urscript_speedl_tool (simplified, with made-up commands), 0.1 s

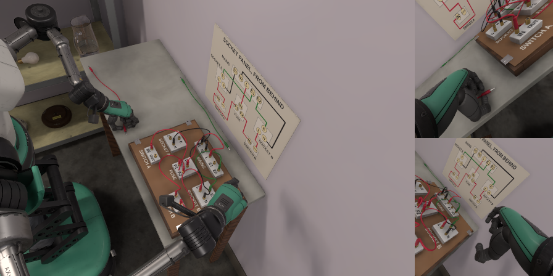R 120 733 309, 19 95 26, 56 -32 77, 36, tips 15 12 113, 15 82 113, 6 43 74, -10 40 66, -21 39 60. L -216 904 654, 4 100 -7, -94 1 -34, 6, tips 18 -32 106, 18 -61 108, 6 -44 74, -10 -40 66, -21 -39 60. Base. Camera 900, 8 82 57, 99 -10 0

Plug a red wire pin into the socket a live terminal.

right: speedl(in_tool([0.000, 0.000, 0.000, 0.00, 0.00, 0.00]), a=5)
right: rq_move(159)
right: set_thumb([0.000, 0.000, 0.000])
right: set_index([0.000, 0.000, 0.000])
right: set_middle([0.000, 0.000, 0.000])
right: set_ring([0.000, 0.000, 0.000])
right: set_little([0.000, 0.000, 0.000])
left: speedl(in_tool([0.000, 0.000, 0.010, 0.00, 0.00, 0.00]), a=5)
left: rq_move(240)
left: set_thumb([0.000, 0.000, 0.000])
left: set_index([-0.009, -0.008, -0.003])
left: set_middle([0.000, 0.000, 0.000])
left: set_ring([0.000, 0.000, 0.000])
left: set_little([0.000, 0.000, 0.000])
set_base([0.000, 0.000, 0.00])
